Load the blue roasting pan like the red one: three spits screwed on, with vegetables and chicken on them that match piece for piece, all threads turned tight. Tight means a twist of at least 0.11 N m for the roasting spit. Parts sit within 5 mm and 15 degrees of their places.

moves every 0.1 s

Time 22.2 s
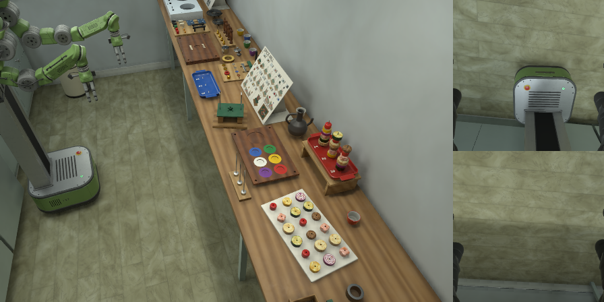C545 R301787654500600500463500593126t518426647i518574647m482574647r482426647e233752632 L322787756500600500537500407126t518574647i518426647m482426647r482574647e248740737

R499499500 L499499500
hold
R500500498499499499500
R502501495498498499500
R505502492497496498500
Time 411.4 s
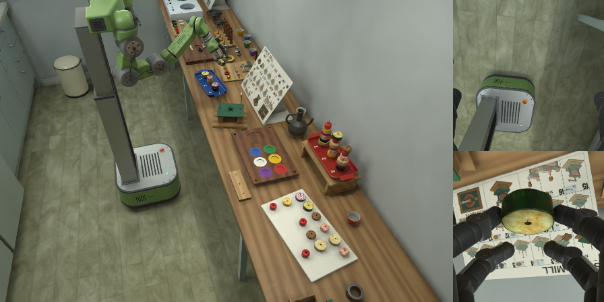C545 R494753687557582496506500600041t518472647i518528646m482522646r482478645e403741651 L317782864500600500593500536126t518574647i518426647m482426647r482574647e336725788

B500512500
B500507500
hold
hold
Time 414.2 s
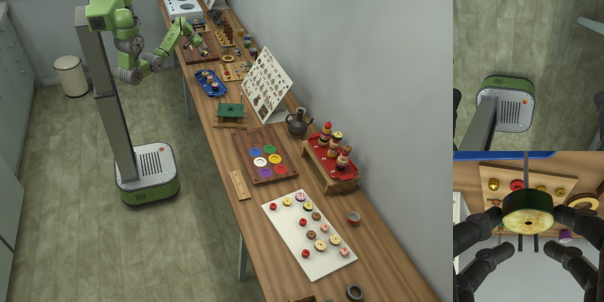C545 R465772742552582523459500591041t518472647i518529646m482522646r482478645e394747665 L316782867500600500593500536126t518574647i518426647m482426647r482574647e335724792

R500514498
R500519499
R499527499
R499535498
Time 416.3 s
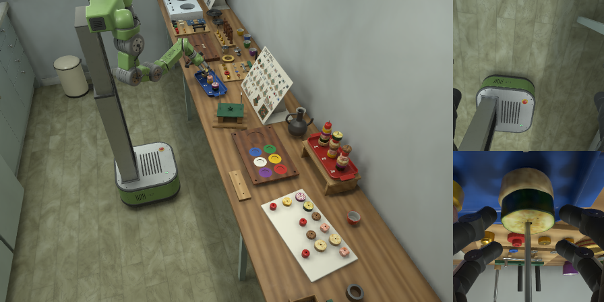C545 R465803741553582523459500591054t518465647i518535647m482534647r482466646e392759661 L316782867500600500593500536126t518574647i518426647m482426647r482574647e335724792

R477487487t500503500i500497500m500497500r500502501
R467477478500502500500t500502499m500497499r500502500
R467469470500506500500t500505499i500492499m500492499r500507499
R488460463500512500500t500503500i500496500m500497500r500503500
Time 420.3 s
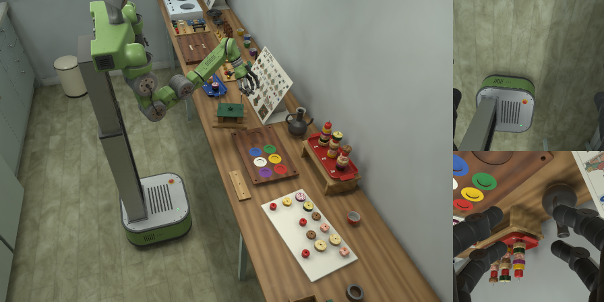C545 R533754606549582472549500587043t518471647i518529646m482529646r482471647e443731584 L345781780500600500593500537126t518574647i518426647m482426647r482574647e363724709

B504427500
B504425500
B504425500
B504425500
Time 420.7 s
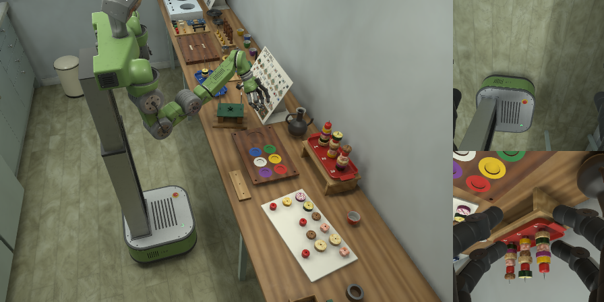C545 R543753576550582472549501587043t518471647i518529646m482529646r482471647e454731553 L356782749500600500593500537126t518574647i518426647m482426647r482574647e374724678

B504425500
B504426500
B504427500
B503427500
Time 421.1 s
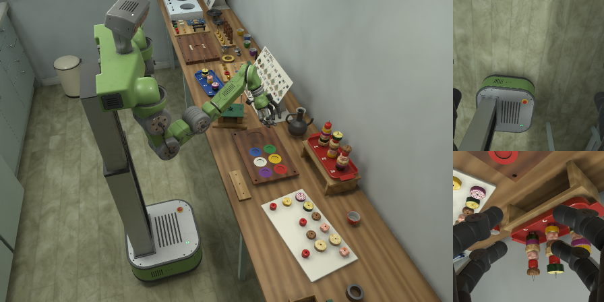C545 R554754545549582472549501587043t518471647i518529646m482529646r482471647e465731523 L366782719500600500593500537126t518574647i518426647m482426647r482574647e384724647

B503428500
B504430501
B504433500
B504435500
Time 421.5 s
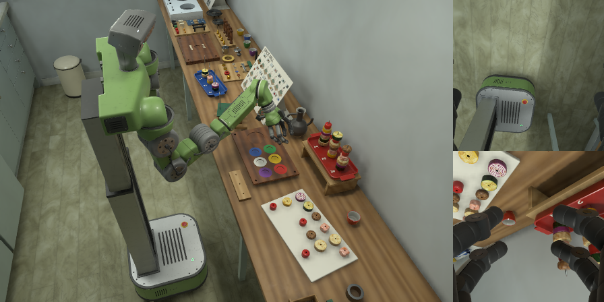C545 R563754516550582472549500587043t518471647i518529646m482529646r482471647e474731494 L376781690500600500593500537126t518574647i518426647m482426647r482574647e394724618

B503438500
B503440501
B503443500
B503446500
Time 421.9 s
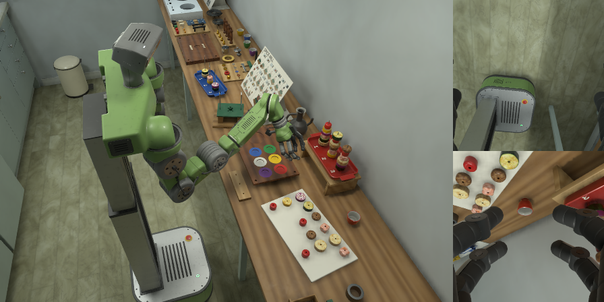C545 R572753492550582472549500587043t518471647i518529646m482529646r482471647e483731469 L384782666500600500593500537126t518574647i518426647m482426647r482574647e402724594

B503450500
B502454500
B502458500
B502462500
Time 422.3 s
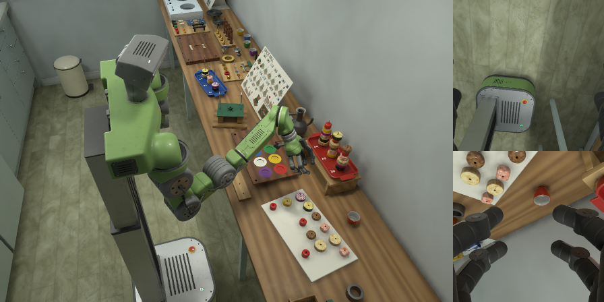C545 R578754473550582472549500587043t518471647i518529646m482529646r482471647e490731450 L391781647500600500593500537126t518574647i518426647m482426647r482574647e409724574

B502466500
B501471500
B501476500
B501481500
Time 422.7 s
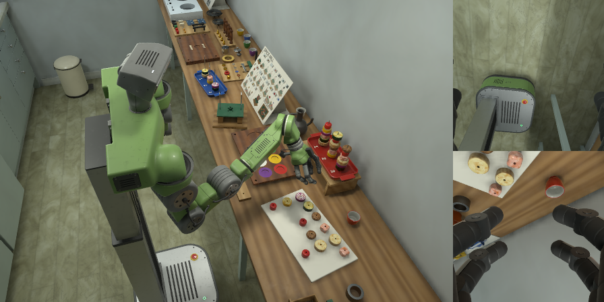C545 R582754462550582472549500587043t518471647i518529646m482529646r482471647e494731437 L394781635500600500593500537126t518574647i518426647m482426647r482574647e413724562

B501485500
B501490500
B501495500
hold
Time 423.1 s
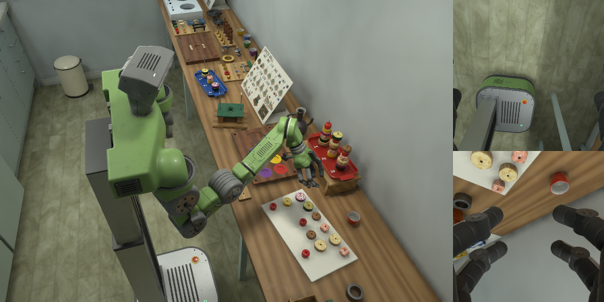C545 R583754458550582472549500587043t518471647i518529646m482529646r482471647e496731433 L396781632500600500593500537126t518574647i518426647m482426647r482574647e415724557

hold
hold
hold
hold
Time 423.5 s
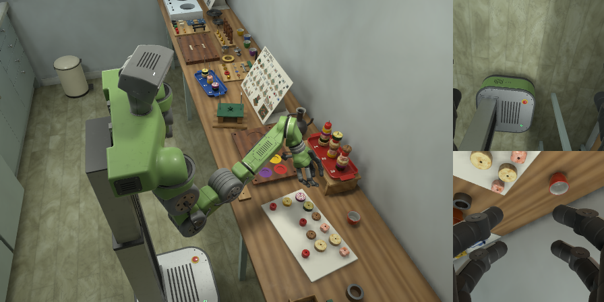C545 R583753459550582472549501587043t518471647i518529646m482529646r482471647e496731433 L396782633500600500593500537126t518574647i518426647m482426647r482574647e415724557

hold
hold
hold
R500501498
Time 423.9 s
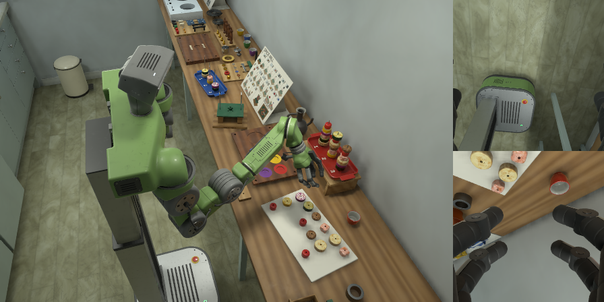C545 R583754459550582472549500587043t518471647i518529646m482529646r482471647e496731433 L396782632500600500593500537126t518574647i518426647m482426647r482574647e415724557

R506508490500502500500
R513518480500505500500
R522529470500508500500
R528538462500510500500
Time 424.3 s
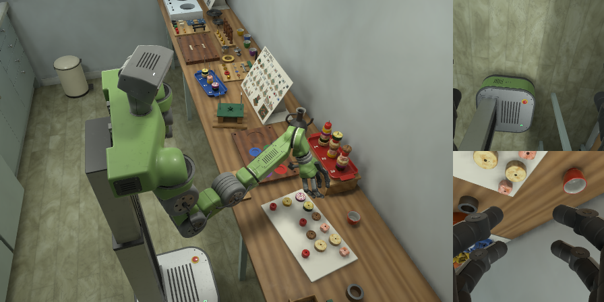C545 R590763449546582467557501582043t518471647i518529646m482529646r482471647e498734430 L396782632500600500593500537126t518574647i518426647m482426647r482574647e415724557

R531542458500510499500
R531542458500510499500
R531542458500511499500
R531542458500511499500
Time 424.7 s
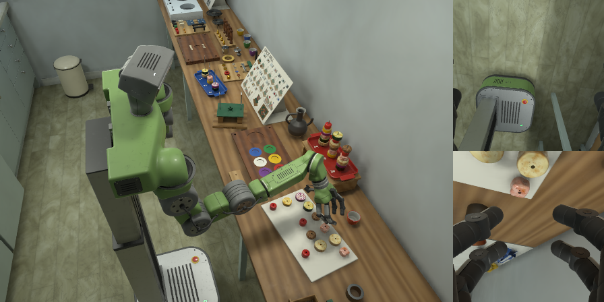C545 R604782431540582460569501572043t518471647i518529646m482529646r482471647e507739426 L396782632500600500593500537126t518574647i518426647m482426647r482574647e415724557

R530542459501510499500
R529539461501509499500
R523531469500508499500
R516520478500505499500
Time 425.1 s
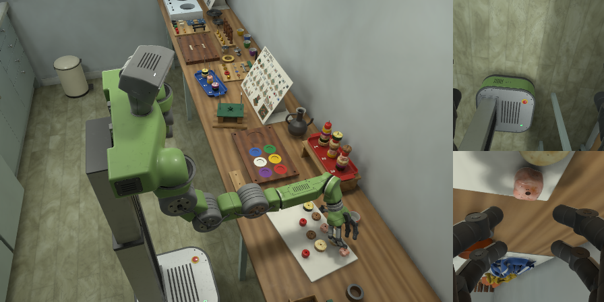C545 R615798416535582455578501562043t518471647i518529646m482529646r482471647e518739422 L396782632500600500593500537126t518574647i518426647m482426647r482574647e415724557

R507509489500502499500
R501502496
hold
hold
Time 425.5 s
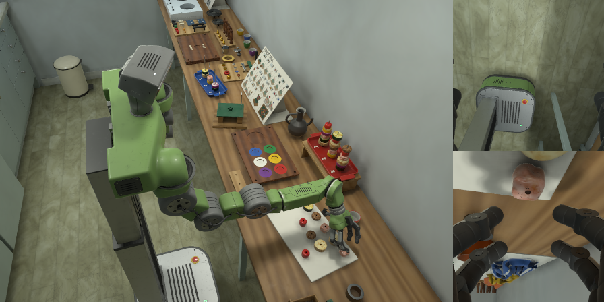C545 R616799414535582454579501561043t518471647i518529646m482529646r482471647e520739421 L396782632500600500593500537126t518574647i518426647m482426647r482574647e415724557

R503511495
R506523491t500504500i500498501m500498501r500504500
R505528492t500509500i500492501m500493501r500509500
R502525496t500511499i500488500m500489500r500512499
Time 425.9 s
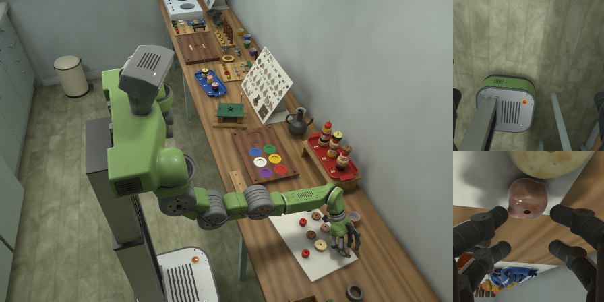C545 R618809412534582454579501561033t518477647i518525647m482526647r482476647e523740421 L396782632500600500593500537126t518574647i518426647m482426647r482574647e415724557

R499515498t500506500i500494500m500493500r500506500
Rt500500499i500499499m500494500r500505500
R498500499t500504499i500493498m500497499r500503499
Rt500507498i500489497m500494498r500506498
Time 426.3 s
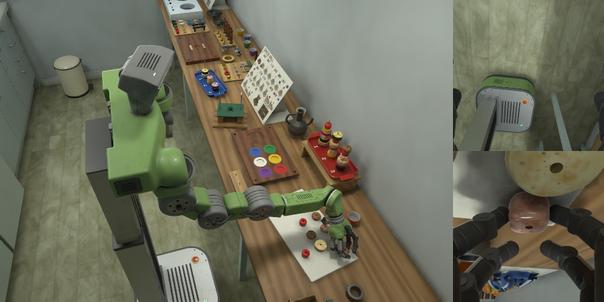C545 R618811412535582454579501561031t518478647i518524647m482518646r482483646e523741421 L396782632500600500593500537126t518574647i518426647m482426647r482574647e415724557

Rm500496498
hold
R499498499
R499489499e497506499 Le500499501
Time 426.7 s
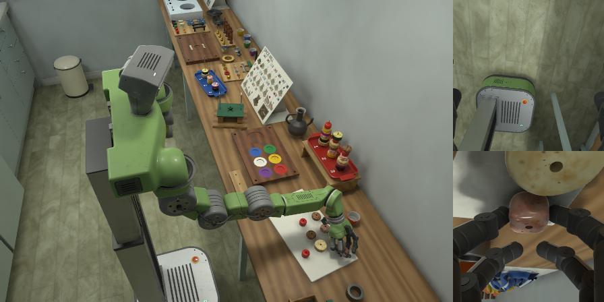C545 R618810412535582454579501561030t518478647i518524647m482515645r482487645e523741421 L396782632500600500593500537126t518574647i518426647m482426647r482574647e415724557

R498477501
R490466510500496500500
R481459521500492500500
R472461531500489500500
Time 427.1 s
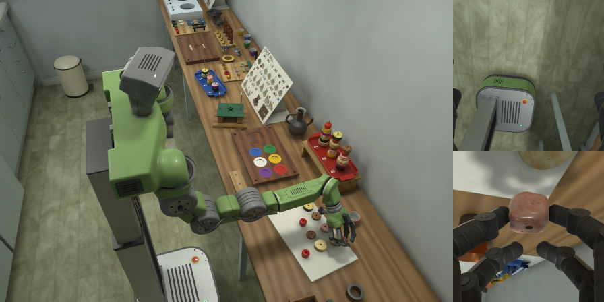C545 R614798417538582457575500566030t518478647i518524647m482515645r482487645e516744421 L396782632500600500593500537126t518574647i518426647m482426647r482574647e415724557

R468463537500487500500
R466466539500486501500
R467466539500486501500
R467467539500486501500
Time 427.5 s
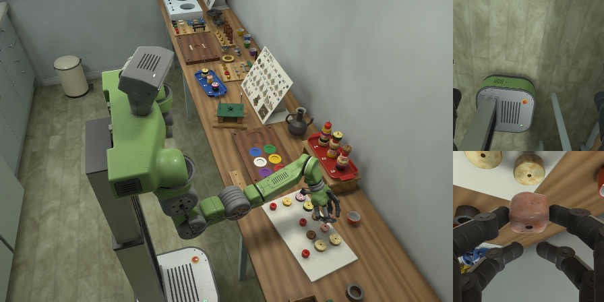C545 R599781437547582467558500582030t518478647i518524647m482515645r482487645e503745424 L396782632500600500593500537126t518574647i518426647m482426647r482574647e415724557

R467466539500486501500
R467466539500486500500
R466466540500486500500
R466466540500486501500
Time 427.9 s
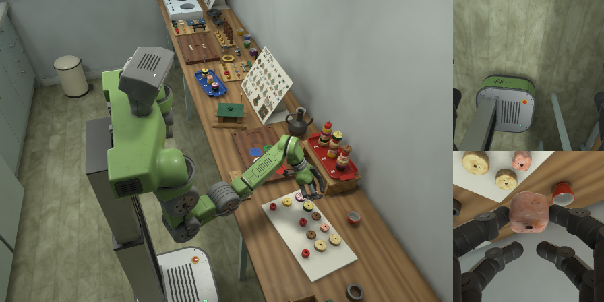C545 R585766454553582477539500592030t518478647i518524647m482515645r482487645e493743427 L396782632500600500593500537126t518574647i518426647m482426647r482574647e415724557

R467466539500486501500
R468467538500487501500
R471470534500488501500
R477477526500490500500
